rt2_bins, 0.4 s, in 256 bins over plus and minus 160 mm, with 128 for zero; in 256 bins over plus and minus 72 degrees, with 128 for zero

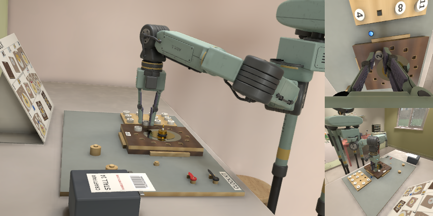R 650 -48 68, 0 0 -100, -99 14 0, 21. Base. Camera 890 1080 383, -24 -94 -24, -97 22 11

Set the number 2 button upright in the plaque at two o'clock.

0 128 128 109 128 128 128 255 128 128 128
